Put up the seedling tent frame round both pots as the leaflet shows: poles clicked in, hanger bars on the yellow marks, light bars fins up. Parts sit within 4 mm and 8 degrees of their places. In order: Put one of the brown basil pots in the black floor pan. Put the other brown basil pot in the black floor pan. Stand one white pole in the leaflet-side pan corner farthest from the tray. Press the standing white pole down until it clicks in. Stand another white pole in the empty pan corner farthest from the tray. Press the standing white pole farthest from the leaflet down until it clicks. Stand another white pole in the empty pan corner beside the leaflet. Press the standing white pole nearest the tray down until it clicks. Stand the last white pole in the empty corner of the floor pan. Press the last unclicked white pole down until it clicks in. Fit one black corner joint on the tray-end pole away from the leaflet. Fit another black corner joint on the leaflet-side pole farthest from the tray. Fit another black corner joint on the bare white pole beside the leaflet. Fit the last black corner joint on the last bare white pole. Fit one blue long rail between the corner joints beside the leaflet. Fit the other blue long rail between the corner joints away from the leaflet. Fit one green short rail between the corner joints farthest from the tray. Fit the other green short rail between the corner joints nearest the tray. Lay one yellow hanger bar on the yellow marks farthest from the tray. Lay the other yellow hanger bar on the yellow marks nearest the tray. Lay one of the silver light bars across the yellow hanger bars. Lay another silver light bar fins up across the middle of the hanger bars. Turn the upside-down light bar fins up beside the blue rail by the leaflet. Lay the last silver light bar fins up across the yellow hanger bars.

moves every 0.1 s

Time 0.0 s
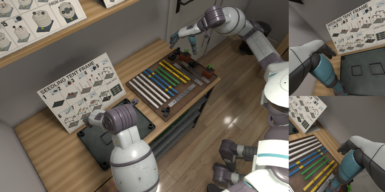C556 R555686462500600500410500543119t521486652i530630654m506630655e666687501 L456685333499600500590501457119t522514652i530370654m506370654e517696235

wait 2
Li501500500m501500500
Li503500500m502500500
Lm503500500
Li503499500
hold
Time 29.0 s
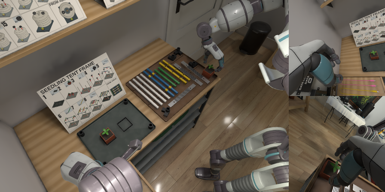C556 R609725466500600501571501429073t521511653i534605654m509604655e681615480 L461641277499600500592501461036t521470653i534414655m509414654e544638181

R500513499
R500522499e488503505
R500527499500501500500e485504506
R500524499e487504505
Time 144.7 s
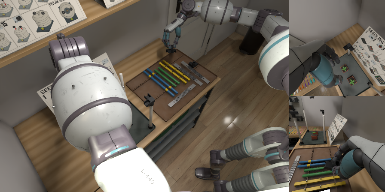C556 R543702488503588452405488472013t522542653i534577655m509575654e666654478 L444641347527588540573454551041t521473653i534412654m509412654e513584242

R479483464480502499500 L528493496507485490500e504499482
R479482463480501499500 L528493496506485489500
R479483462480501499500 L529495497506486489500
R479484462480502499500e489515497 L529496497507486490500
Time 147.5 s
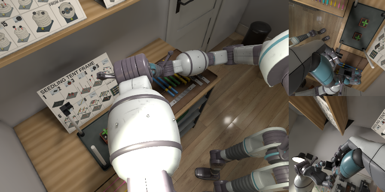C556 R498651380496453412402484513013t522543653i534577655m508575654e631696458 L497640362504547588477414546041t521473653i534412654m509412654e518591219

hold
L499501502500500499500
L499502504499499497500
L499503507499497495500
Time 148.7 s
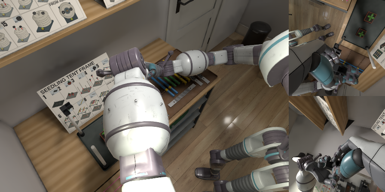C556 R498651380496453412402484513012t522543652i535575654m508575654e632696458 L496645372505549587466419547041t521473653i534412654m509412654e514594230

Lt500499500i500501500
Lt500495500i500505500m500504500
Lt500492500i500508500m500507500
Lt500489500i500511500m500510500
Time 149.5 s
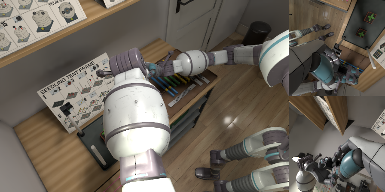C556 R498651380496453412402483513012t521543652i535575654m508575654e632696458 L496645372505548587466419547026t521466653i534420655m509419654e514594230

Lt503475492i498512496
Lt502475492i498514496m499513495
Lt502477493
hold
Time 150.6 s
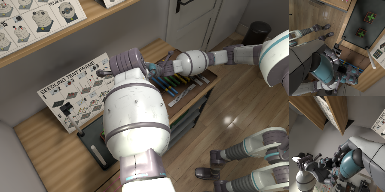C556 R498652380496453412402484513016t522540653i535577654m508577655e632696458 L496645372505548587466419547022t521463653i533421654m508420654e514594230

Rt500498500i500503500m500503500
Rt500494500i499506500m500506500
Rt500492500i499507500
Rt500495500i499504500m501503500
R500501501i499500501m501500500 L500499499
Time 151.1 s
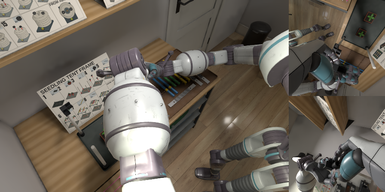C556 R498652380496453412402484513030t522533653i534584654m508583655e632696458 L496645372505548587466419547022t521463653i533421654m508420654e514594230

R500503505t500500501e503502498 L500497494t501476492m500511496
R501506511t500497501i500501500m500503500 L499493489
R501509517i500503500m500504500 L496488486500499499500
R502511522t500497500 L492485487500498498500
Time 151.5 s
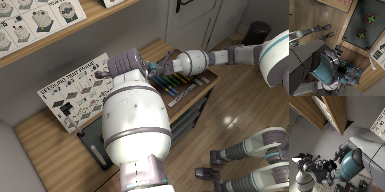C556 R498654384496453412402484513033t521532653i534584655m509585655e633696458 L496642368504548587465419547022t521463652i533421654m508420654e515593226

R505512532502500500500 L485482496499493496500
R509512540504499501500 L480482506498488493500
R515508547509498502500e516468525 L481484512497485491500t502475491i498514495m500512495e498485516
R520504549513497503500 L485488512497484490500t503471490i498516495m500514495
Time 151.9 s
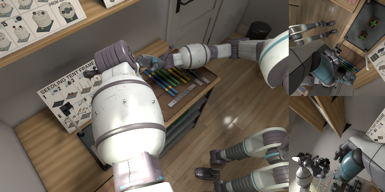C556 R502659400497459409402482511036t521530653i534586655m509586655e639687465 L488635368496550586451424542022t521463652i534421654m508420654e515589229

R523498546517497504500 L487489510498483491500t503468488i498518494m500516494
R525496541518497505500 L488490509498483491500m500515494
R526495536518496505500e516451524 L488491509498483491500m500516493
R527496535518496505500e517455519 L487492509498483490500t503471490i497515495m500514494
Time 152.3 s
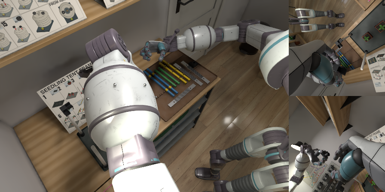C556 R512659417503483401403474502036t521530653i534586655m509586655e647666478 L482631372482555582432433530021t520463652i535422654m509420654e514585235

R528497535518496505500e518460514 L487492511498484490500t503468488i496517494m499516493
R529498535519496504500e519467509 L487491512498484491500t504466487
R531499534519495504500e520475505 L488492513497484491500i497518494
R532501532519495505500e520485501 L489494512497483491500t504468488i497517494
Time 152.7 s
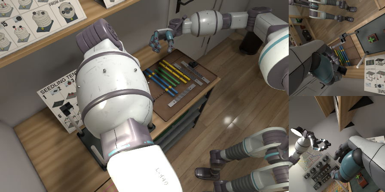C556 R523659430507507400405470491036t521530653i534586655m509586655e656652482 L477628376473560575419443516021t520463652i534422654m508421654e514582241

R532503532518496505500 L487495512498483491500t503475492i498513496m501512496
R531504531518496505500 L487493513498483491500
R532507530519496504500 L487496513498484490500t503476492
R532509530519496504500 L487496514498484490500t502477492m500512495
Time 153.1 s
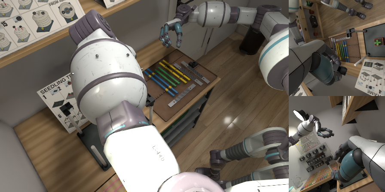C556 R538662445511537408408468477036t521530653i534586655m509586655e665649480 L471626382464568564410457495022t520463652i534422654m509420654e513579249

R532512529519496504500 L487498515498483491500
R532513527518496504500 L488498516498483491500
R532516526518496504500 L489500515498484491500
R531518525519496505500 L489502515498484491500
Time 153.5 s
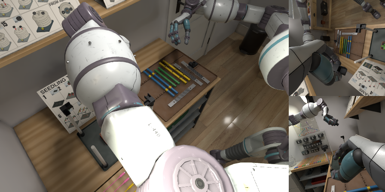C556 R551668457512560421411471464036t521530653i534586655m509586655e673649477 L465625388460575552408470474022t520463652i534422654m509420654e513577258

R530520524519496505500 L490505516498483491500
R530522523519496504500 L491506516498483491500
R529525522519496504500 L492509514498483491500
R528526520519496504500 L494510514498484491500
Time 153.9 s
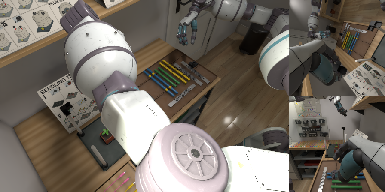C556 R564679468510580441415476453036t521530653i534586655m509586655e681651473 L461629394460583540414481452022t520463652i534422654m509420654e513577267

R527528519519496504500 L496513513498484491500t503474492m499513495
R525530518519497504500 L498514512498483491500t503476493m499512495e501497515
R524532516519497504500 L499515510498483491500t503475492m499513495e501497512
R523534515519497504500 L500515510498484491500e501498512
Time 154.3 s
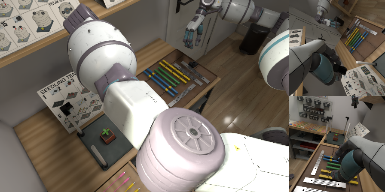C556 R574692476507593465419485444036t521530653i534586655m509586655e691653468 L460635398464589527426491433022t520463653i534422654m508420654e513577273

R521536513519496504500 L501517509498484491500m500512495
R519538512518496504500 L502516508498483491500t503476492
R517543511516497504500 L503516507498483490500t503475492
R516548510514498504500 L503517506498484490500
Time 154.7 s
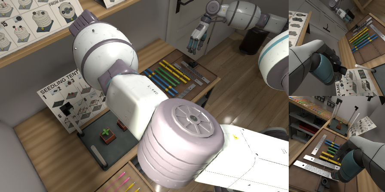C556 R583709483503599490422496437036t521530653i534586655m509586655e699657461 L461642401472595516444497417022t520463653i534422654m508420654e514576277

R512548507510499503500 L503517505498484491500
R507543504506499501500 L504517505498484491500t503476492
R503531502 L504517505498484491500t503475492
R501520501501500500500 L504517504498483491500
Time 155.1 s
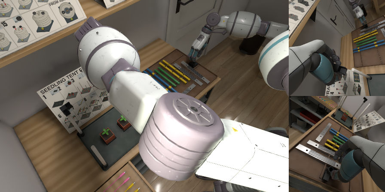C556 R586727486501600500423500436036t521530653i534586655m509586655e702661456 L463649403483598508465501406022t521463653i534422654m508420654e514576280

R500510500 L504518503498483491500t503476492
L506520503498484490500t503475492i497514496e498508503
L508525504498485491500i497513496e494518500
L508529504498487493500t503476492e494518500
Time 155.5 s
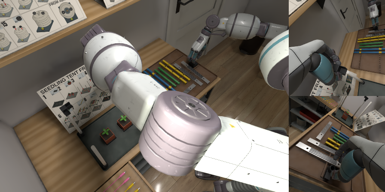C556 R586729486500600500423500436036t521530653i534586655m509586655e702662456 L466658404495600502488501401022t520463653i534422655m508420654e514578282

L506526504499492496500t504474492e494518500
L502518504t503475492e495518499
L500509502t503476492
hold
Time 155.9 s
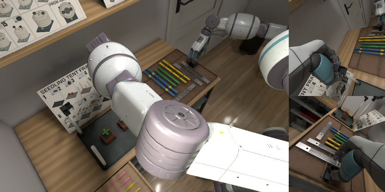C556 R586729486501600500423500436036t521530653i534586655m509586655e702662456 L468666406499600500495500400022t521463653i534421655m508420654e512585282

hold
L501500500
hold
hold
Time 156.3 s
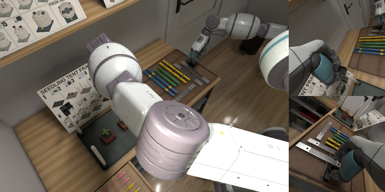C556 R586729486501600500423500436036t521530653i534586655m509586655e702662456 L468666406499600501495501400022t521463653i534422655m508420654e512585282

L500500501
L501502502499502500500
L501504502498502500500
L500505501
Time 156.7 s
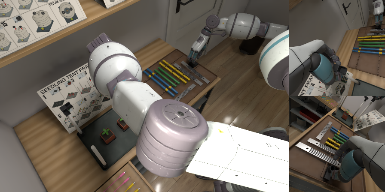C556 R586729486501600500423501436036t521530653i534586655m509586655e702662456 L468668406499600499493499400022t521463653i534421655m508420654e512586283

L499504500
L500505499
L500505499
L500505500
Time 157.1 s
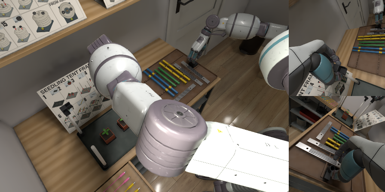C556 R586729486501600500423500436036t521530653i534586655m509586655e702662456 L468670406499600499494499400022t521463653i534422655m508420654e512587284

L500506500
L500506500
L500506500
L500506500
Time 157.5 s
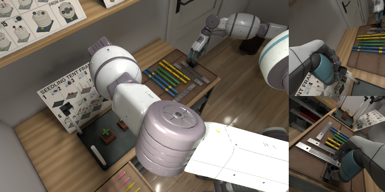C556 R586729486501600500423500436036t521530653i534586655m509586655e702662456 L468672406499600499494499400022t521463653i534422655m508420654e511588284

L500506500
L500506500
L500506500
L501506500
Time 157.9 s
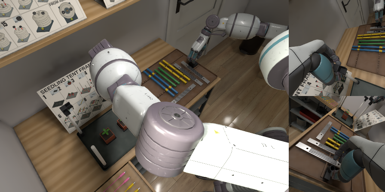C556 R586729486501600500423500436036t521530653i534586655m509586655e702662456 L468674406499600499494499400022t521463653i534422655m508421654e511589284

L501504500
Lt503473491i498515495m500513495
Lt504469489i498517494m500515494
L500500501500500500500t504467488
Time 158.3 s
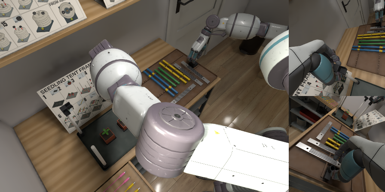C556 R586729486501600500423501436036t521530653i534586655m509586655e702662456 L468674406499600499494499400021t521463653i534422654m508421654e511590284

Li497517494
hold
L500501500
hold
R500502500 Lt502478493i498511496m500510496
R500506500500499500500 Lt500495499i499503499m500503499
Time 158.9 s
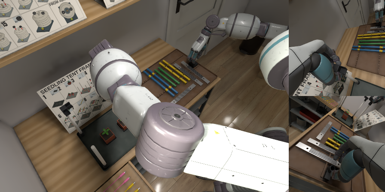C556 R586729486500600500423500436036t521530653i534586655m509586655e702662456 L468674406499600499494499400021t521463653i534422654m508421654e511589284

R500511500 Lt500501500i500499500m500499500e499506498
R500519501500499500500
R500523501 L500500500t500500499i500499500m500499500
R500519500500499500500 Lt500501500i500499500m500499500
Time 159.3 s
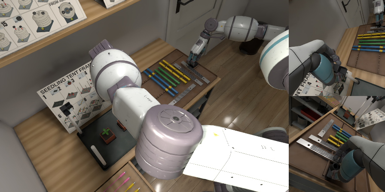C556 R586736486501600500424501435036t521530653i534586655m509586655e700663456 L468674406499600499494499400025t520466653i535421654m508419654e511591283

R500512500t500503500i500496500m500497500 L500499501t500503500i500496500m500496500
Rt500507500i500493500m500494500 L500495500t501505500i499493500m500493500e499501498
Rt500510500i500490500m500491500 L500488500e499501496
Rt500511500i500489500m500489500 L500481499t501503500i499497500m501498500e499499494
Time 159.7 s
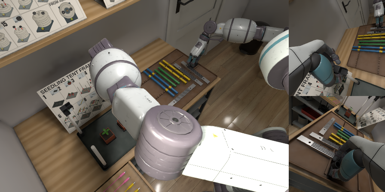C556 R586740486500600500424500434025t521536653i534580655m509581655e700665456 L468672406499600499494499400036t521470653i534415654m508413654e511591282

Rt500509500i500493500m500495500 L500476500t500500501
Rt500501500i500494500m500495500 L500482500
Rt501509497i499495498m500496498 L500487501t500499500m500501501
Rt503523491i497488495m499489494 L500494500
